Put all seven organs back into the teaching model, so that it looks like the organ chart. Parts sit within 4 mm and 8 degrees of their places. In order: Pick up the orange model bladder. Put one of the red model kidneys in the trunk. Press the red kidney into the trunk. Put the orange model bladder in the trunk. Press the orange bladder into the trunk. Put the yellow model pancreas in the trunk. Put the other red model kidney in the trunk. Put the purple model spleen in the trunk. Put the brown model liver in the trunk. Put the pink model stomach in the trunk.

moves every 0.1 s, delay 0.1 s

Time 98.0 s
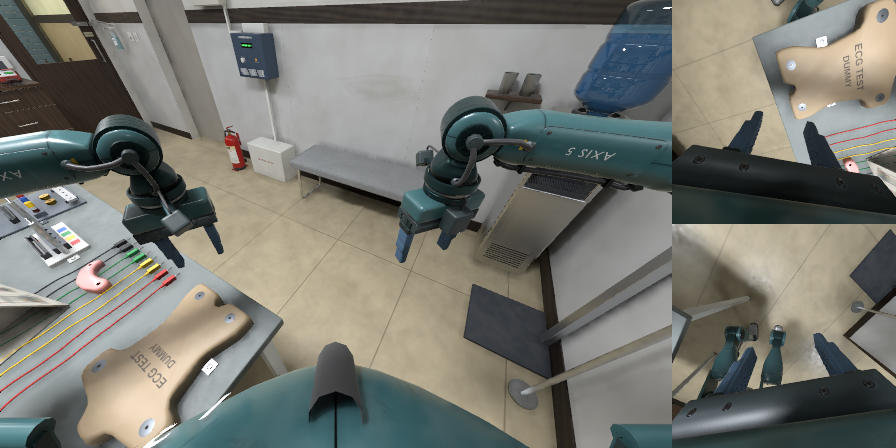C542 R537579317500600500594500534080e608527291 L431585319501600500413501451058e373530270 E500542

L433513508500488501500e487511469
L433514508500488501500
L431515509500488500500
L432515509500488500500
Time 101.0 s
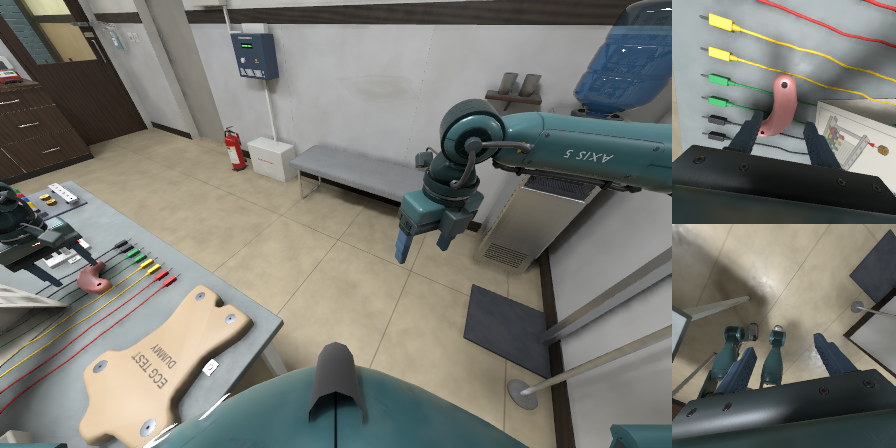C542 R537580317500600500594500534080e608528291 L344613330500600499452500412058e368541261 E500542

L502509500
L501509500
L501509500500501500500
L501508500
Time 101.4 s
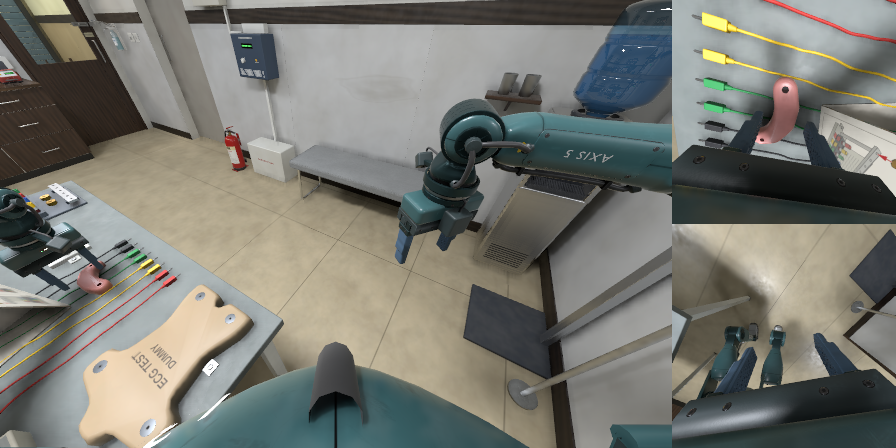C542 R537580317500600500594500534080e608528291 L344617330500600500451500413058e368542261 E500542

L500508500
L500507500
L500507500
L500507500
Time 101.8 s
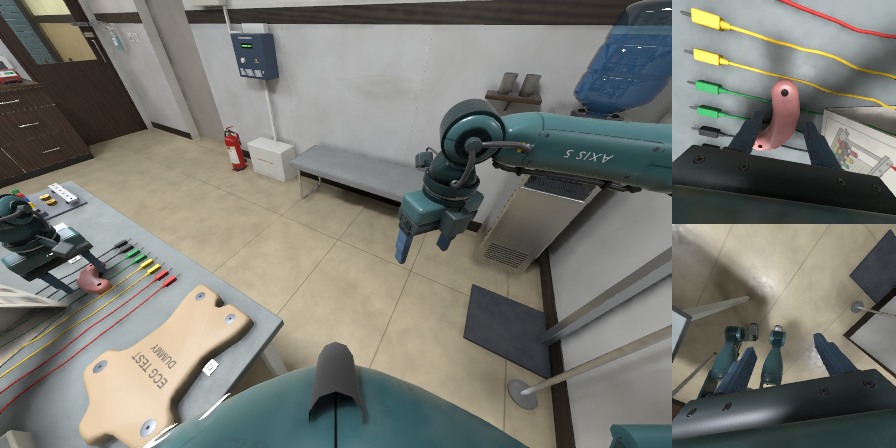C542 R537580317500600500594500534080e608528291 L345620330500600500451500413058e369543262 E500542

L500507500500500500475
hold
hold
L500500500
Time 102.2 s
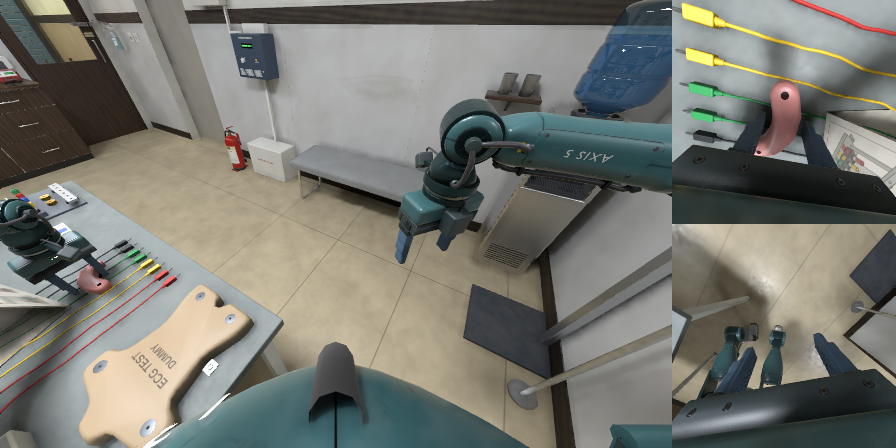C542 R537580317500600500594500534080e608528291 L345623330500600500451500413047e369544263 E500542

hold
hold
L500499500
L500493500
L500485500
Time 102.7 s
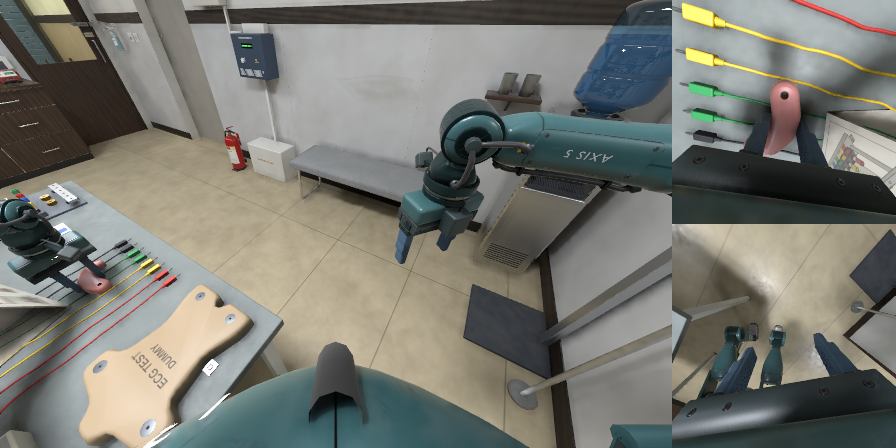C542 R537580317500600500594500534080e608528291 L345623330500600500451500413036e369544263 E500542

L500479500
L500478500
L500477500
L501477500
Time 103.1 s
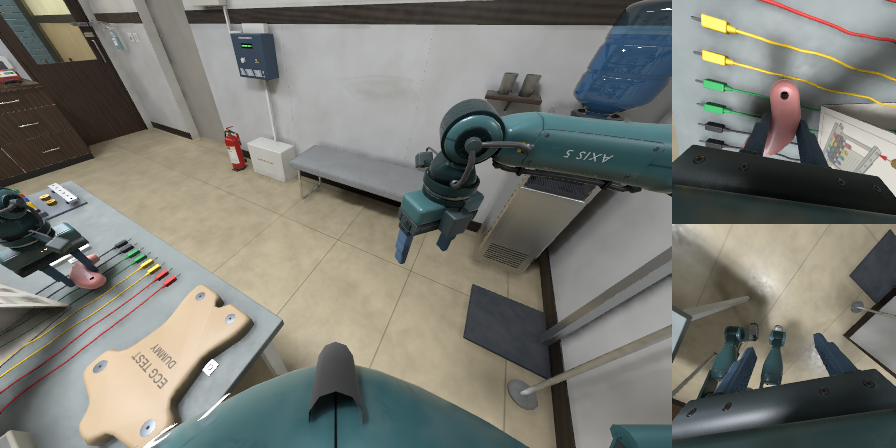C542 R537580317500600500594500534080e608528291 L345615330500600501451500413036e368542261 E500542

L504477499
L507478499
L512480499500498500500
L520481498500496499500
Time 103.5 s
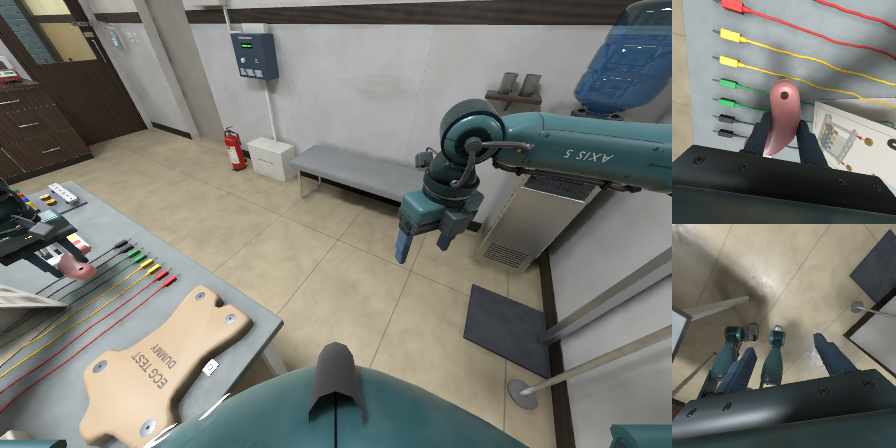C542 R537580317500600500594500534080e608528291 L346606329500600501451500413036e367539258 E500542

L532484497500493499500
L545486495500491500500
L556487494500490500500
Re500500499 L563488493499489499500e499495495
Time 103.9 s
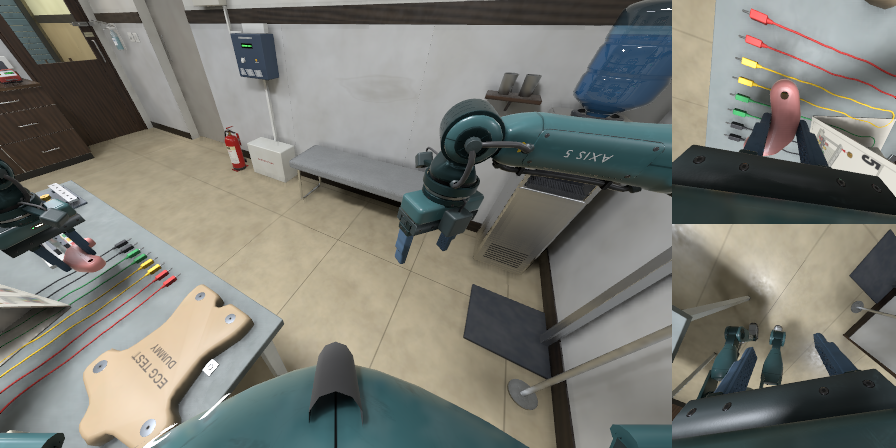C542 R537580317500600500594500534080e608528291 L359599328500600501459501409036e366538253 E500542

L567487493499489499500
L568486493500489499500
L568487493500488499500
L569487492500488499500
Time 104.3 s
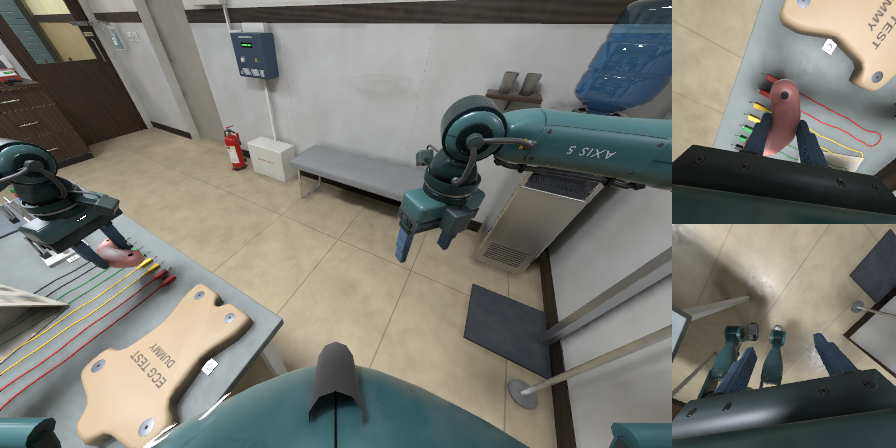C542 R537579317500600500594500534080e608527291 L386592325499600501474501404036e366536252 E500542

L568487493500488499500
L569487493499488499500e511486529
L569487493499488499500e516482535
L567487493500488499500
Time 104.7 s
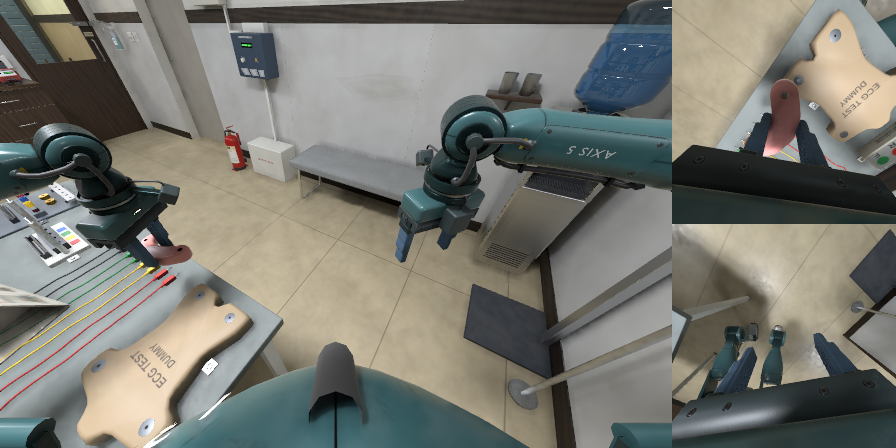C542 R537579317500600500594500534080e608527291 L415587322500600501491501400036e369532262 E500542

L566487493500489499500
L565488493500489499500
L557489494500490499500
L547491495500492499500e527484528
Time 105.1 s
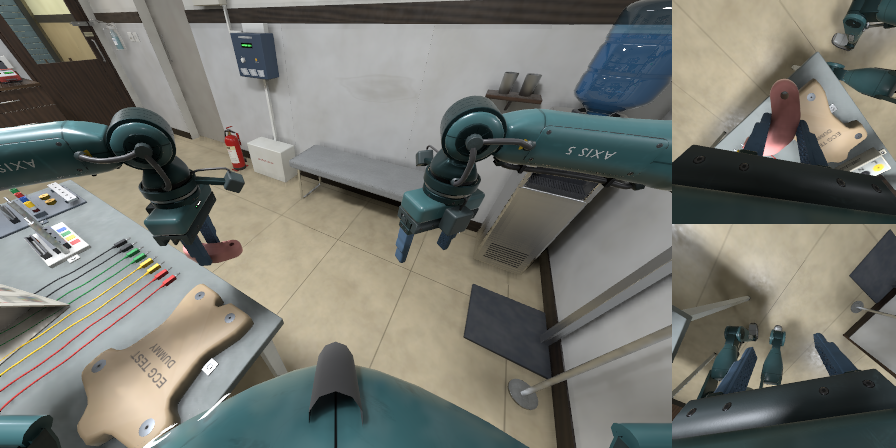C542 R537579317500600500594500534080e608527291 L442582319500600501508501400036e379525278 E500542

L534493496500494500500
L523495497500495500500
L512497499
hold
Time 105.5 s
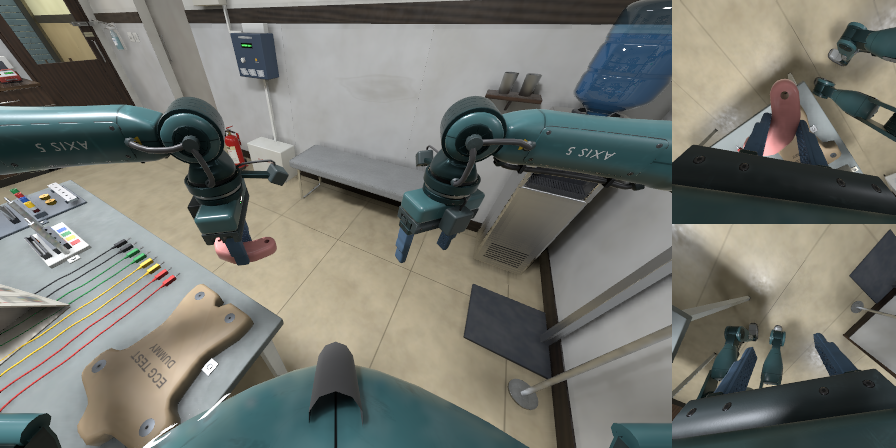C542 R537579317500600500594500534080e608527291 L458579317499600501518501402036e389520288 E500542

hold
hold
B498499498
B493498495
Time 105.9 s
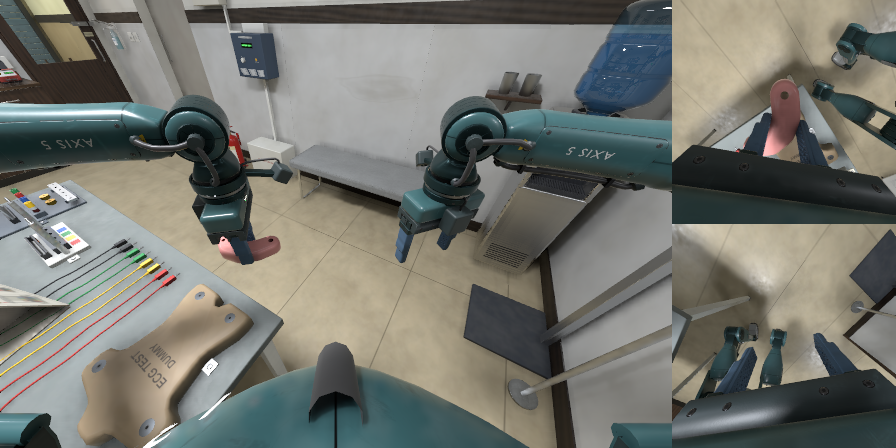C542 R537579317500600500594500534080e608527291 L459579317500600501518501402036e389520288 E500542

B485497489
B477495483
B469494477
B462492472
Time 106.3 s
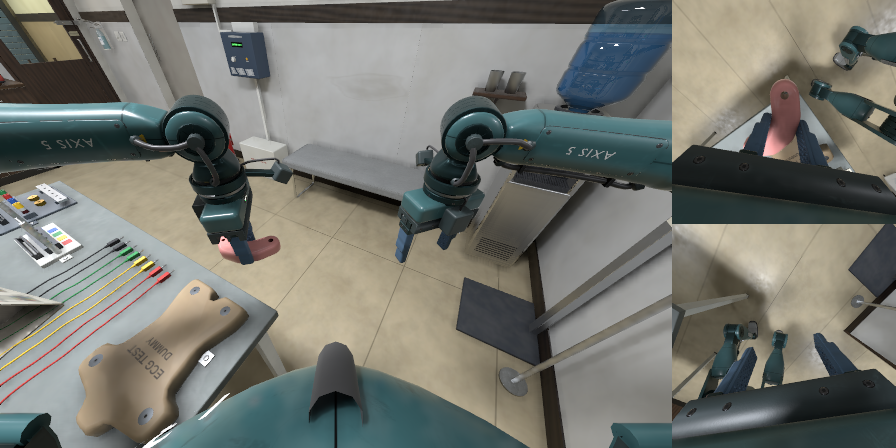C542 R537579317500600500594500534080e607527293 L459579317500600501518501402036e389520289 E500542

B455491467
B449490463
B444489459
B439488454
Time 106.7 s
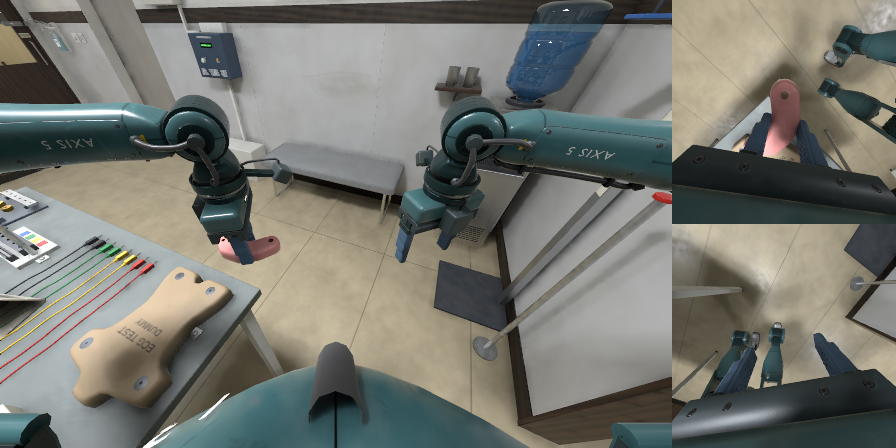C542 R537579317500600500594500534080e606527295 L459579317500600501518501402036e388520290 E500542

B436488451
B433488450
B429487448
B428487446
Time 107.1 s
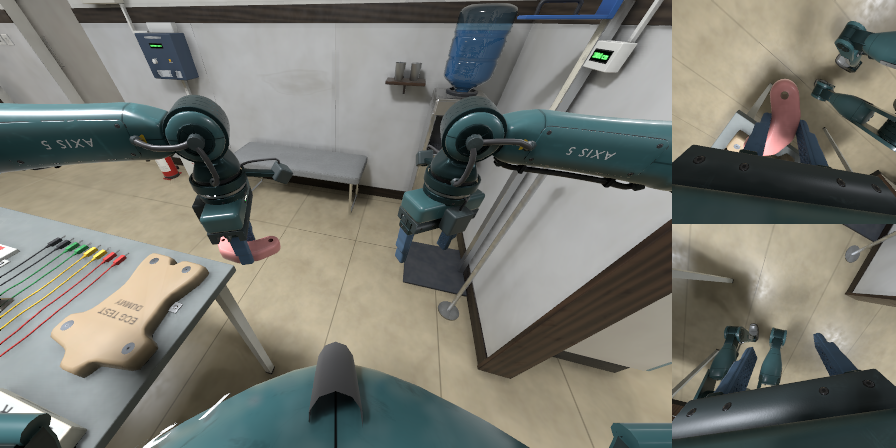C542 R537579317500600500594500534080e606527296 L459579317500600500518501402036e387520290 E500542

B427487445
B428487446
B429487448
L500500500 B432488449
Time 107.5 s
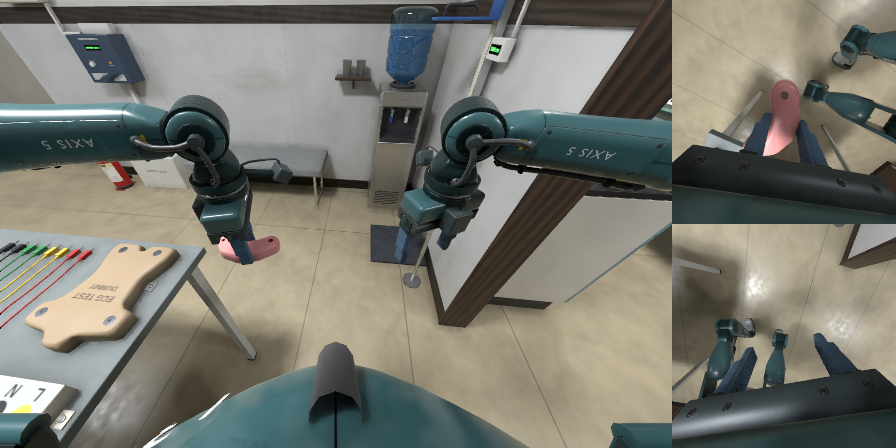C542 R537579317500600500594500534080e606527297 L459579317500600501518501402036e387520290 E500542

B436488452
B440489455
B444489458
B449490462
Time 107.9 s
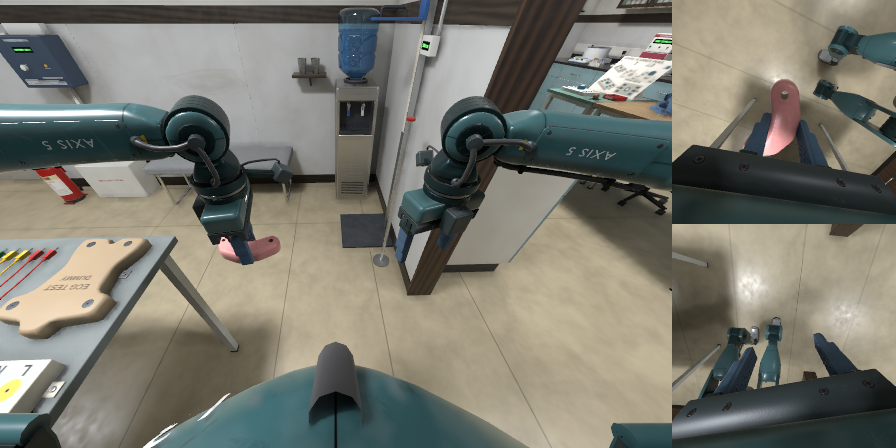C542 R537579317500600500594500534080e606527295 L459579317500600501518501402036e388520290 E500542

B455491466
B463492472
B470493477
B477495483
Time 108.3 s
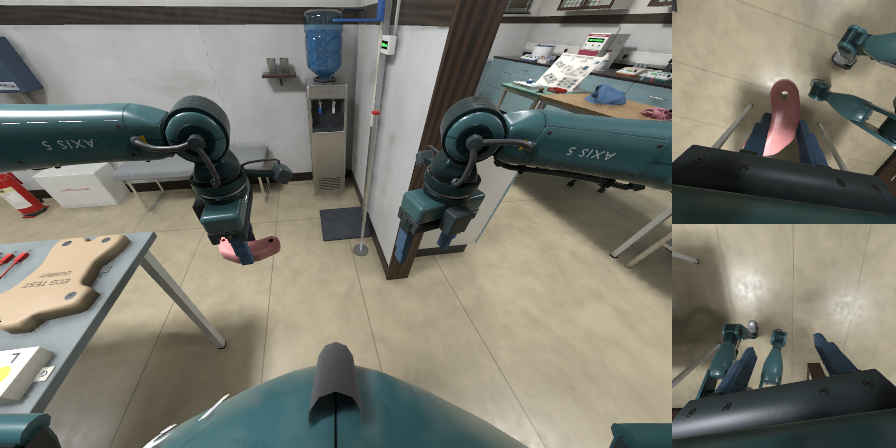C542 R537579317500600500594500534080e607527293 L459579317500600501518501402036e388520289 E500542

B484497488
B492498494
B494499497
B488500496
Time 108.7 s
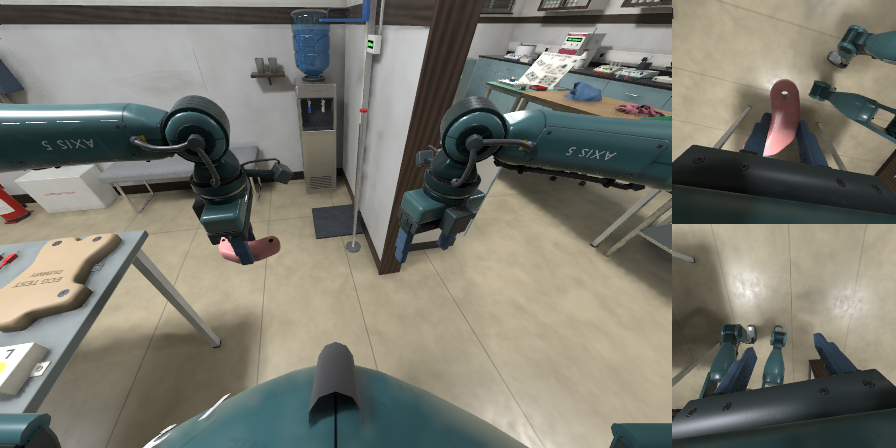C542 R537579317500600500594500534080e608527291 L459579317500600501518501402036e389520289 E500542

B476500491
B464500486
B454500482
B445500480
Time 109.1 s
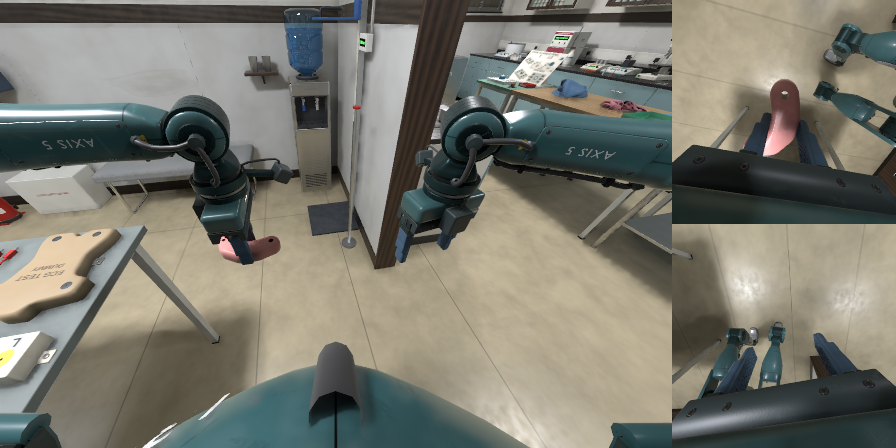C542 R537579317500600500594500534080e607527294 L459579317500600501518501402036e389520290 E500542

B438500477
B435500475
B433501474
B433501474
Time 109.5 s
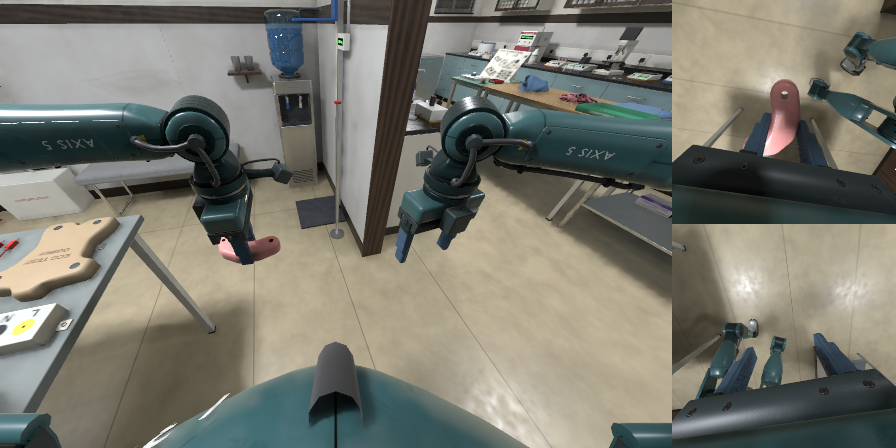C542 R537579317500600500594500534080e607527295 L459579317500600501518501402036e389520291 E500542

B433501474
B438500476
B444500479
B451500482
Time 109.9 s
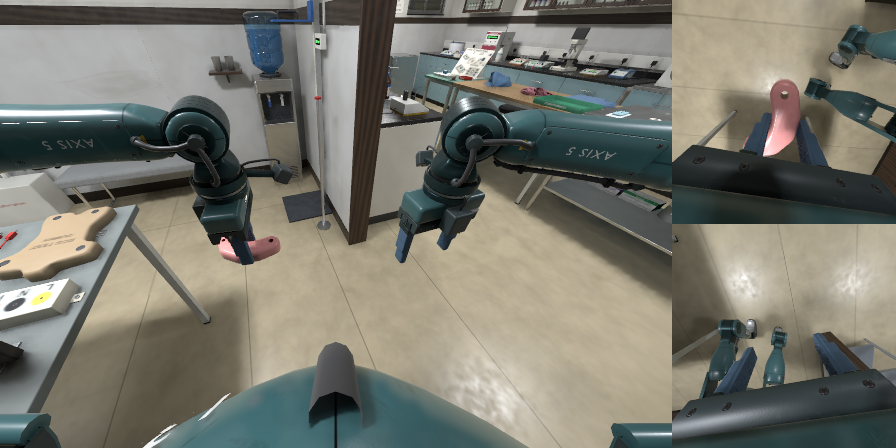C542 R537579317500600500594500534080e607527295 L459579317500600501518501402036e389520291 E500542

B461500485
B471500489
B483500493
B493501497
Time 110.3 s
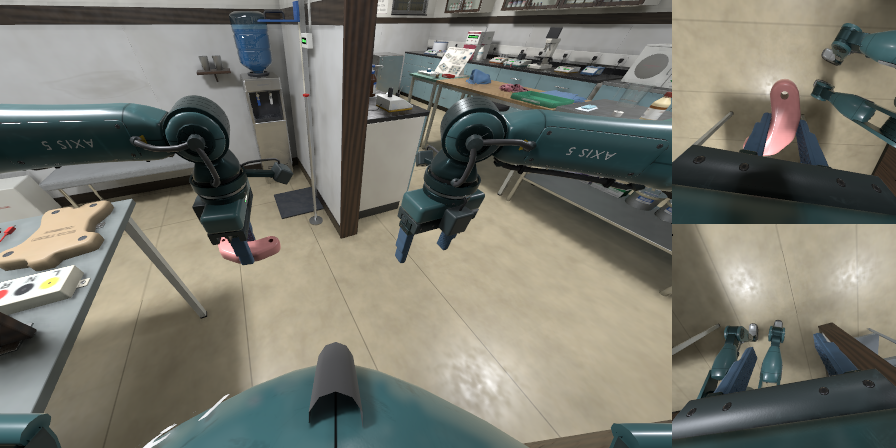C542 R537579317500600500594500534080e608527292 L459579317500600501518501402036e389520290 E500542

B496504500
B491509502
B483514503
B475520504
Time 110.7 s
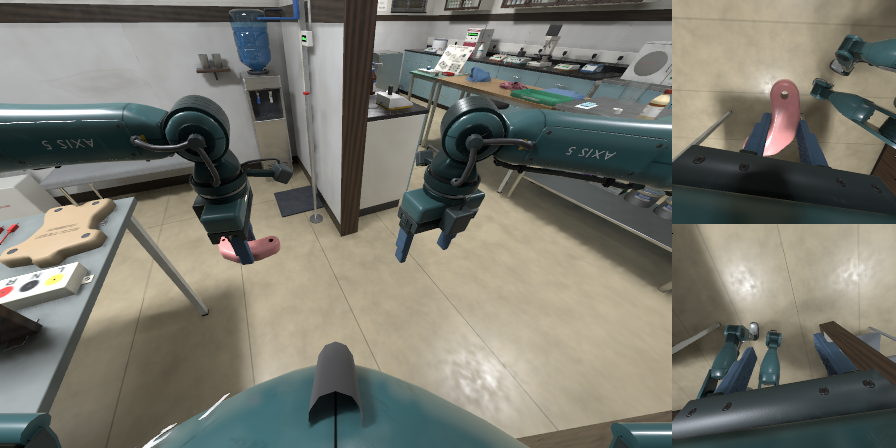C542 R537579317500600500594500534080e608527291 L459579317500600500518500402036e390520289 E500542

B470525505
B465530506
B462533507
B459535507
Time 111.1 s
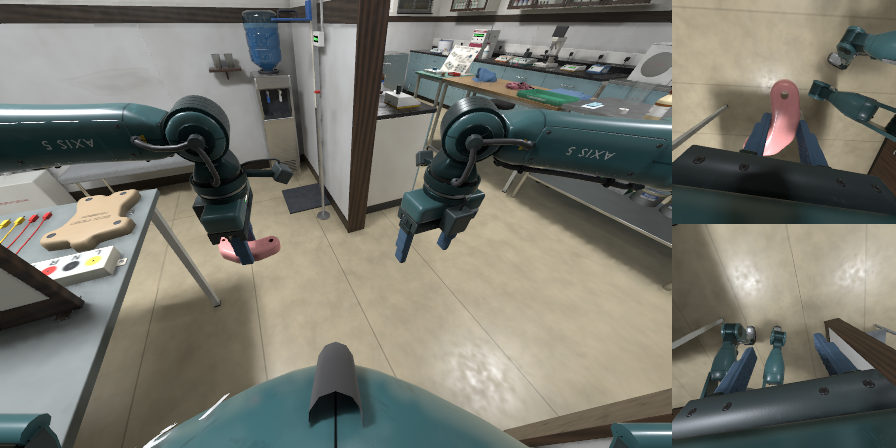C542 R537579317500600500594500534080e610527292 L459579317500600501518501402036e391520291 E500542

B458536507
B457536507
B457536507
B459535507
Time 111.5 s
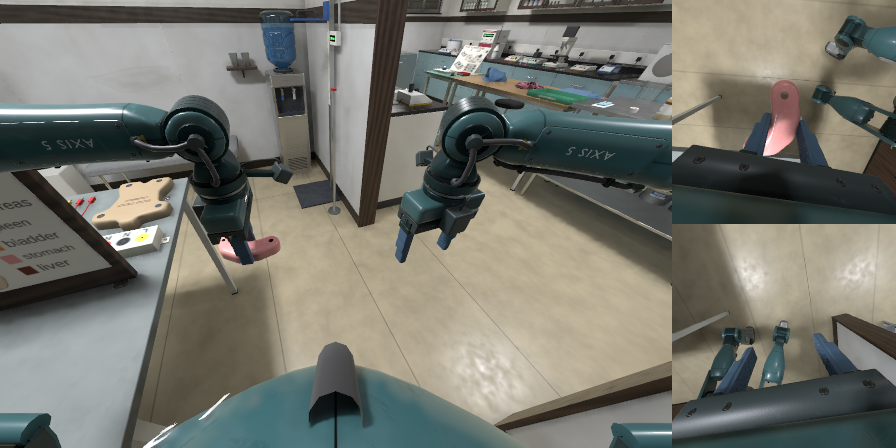C542 R537579317500600500594500534080e610527293 L459579317500600501518501402036e391520291 E500542

B461533507
B465530506
B471526505
B475522504
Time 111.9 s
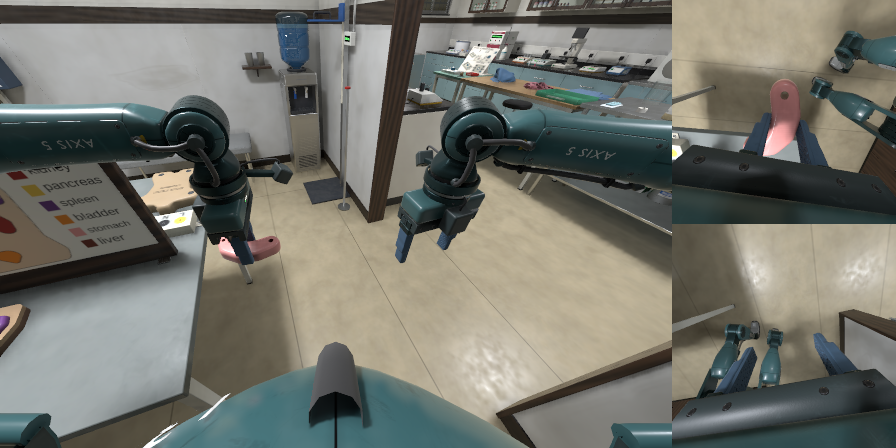C542 R537579317500600500594500534080e610527292 L459579317500600501518501402036e391520291 E500542

B481516503
B487510502
B495505501
hold
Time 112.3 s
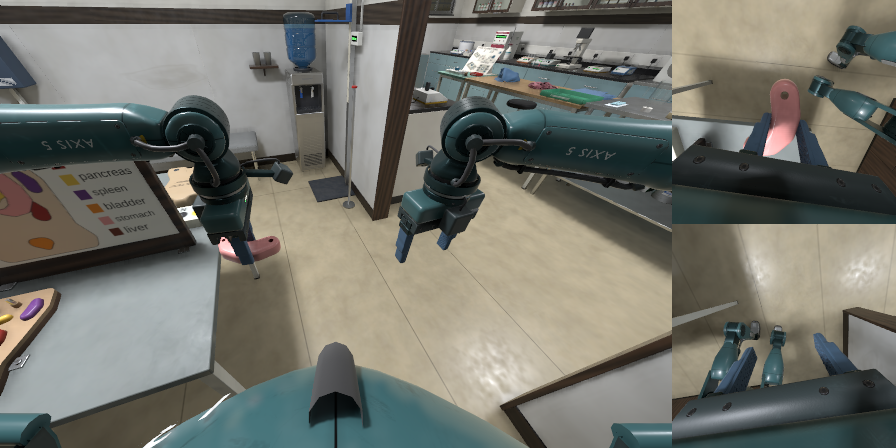C542 R537579317500600500594500534080e608527291 L459579317500600501518501402036e390520289 E500542

hold
hold
hold
hold
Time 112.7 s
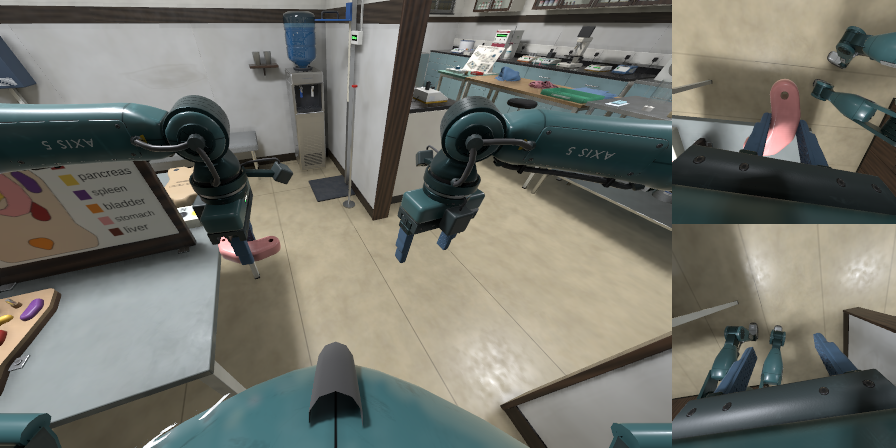C542 R537579317500600500594500534080e608527291 L459579317500600501518501402036e389520289 E500542

hold
L491501499500497500500
L481503498500494500500
L468506496500489500500
L457508495500486500500
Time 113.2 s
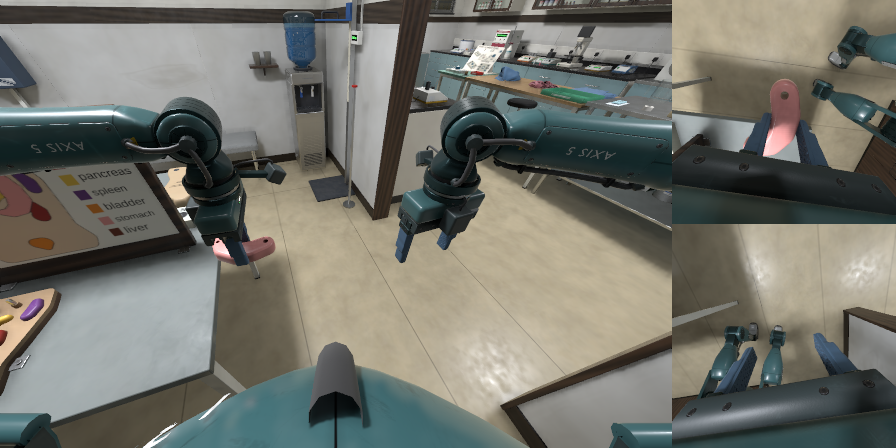C542 R537579317500600500594500534080e608527291 L455579317500600501522501403036e386521286 E500542

L446510493500482500500
L439512493500479500500
L435512492499478500500
L433512492499478500500
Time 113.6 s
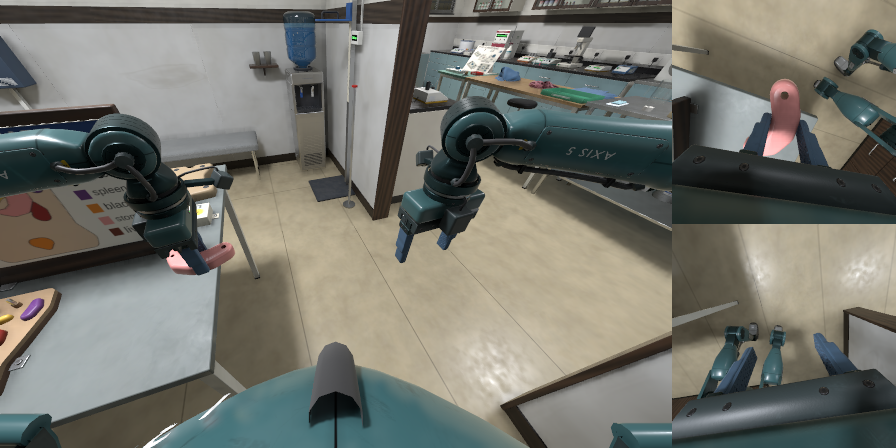C542 R537579317500600500594500534080e608527291 L434584314500600501546501411036e373528269 E500542

L434513492500478501500
L433513492500478501500
L434512492500478501500
L434512492500478500500
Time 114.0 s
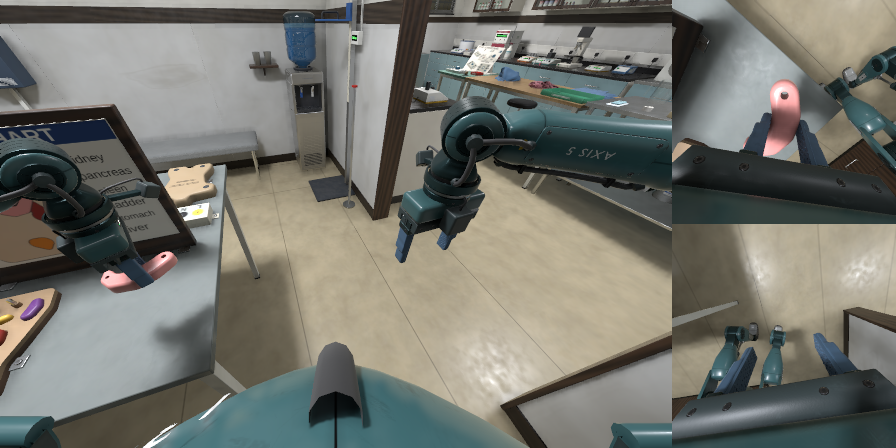C542 R537579317500600500594500534080e608527291 L406589311500600500572500431036e365537248 E500542

L434512492500478500500
L432512492500477501500
L434512492500477501500e501508481
L433513493500478501500e502507488
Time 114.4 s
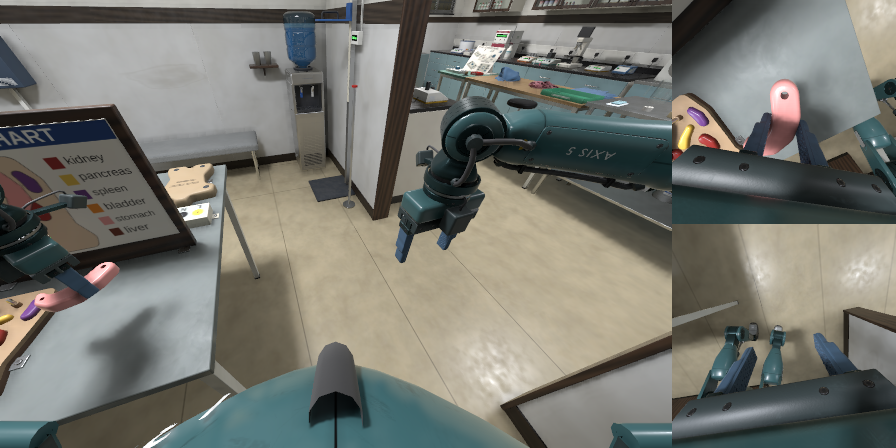C542 R537579317500600500594500534080e608527291 L378594307500600500591500458036e364541233 E500542

L434512493500478500500e501505495
L435511493500478500500
L440511494500480501500
L449510495500483501500
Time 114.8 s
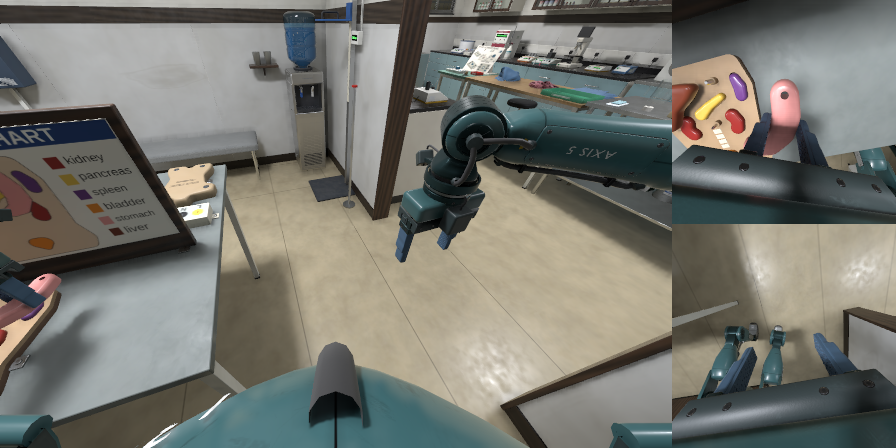C542 R537579317500600500594500534080e608527291 L350599304501600500599499490036e364543230 E500542

L461508497500486501500
L472507498501489501500
L483505500500492501500
L490504500
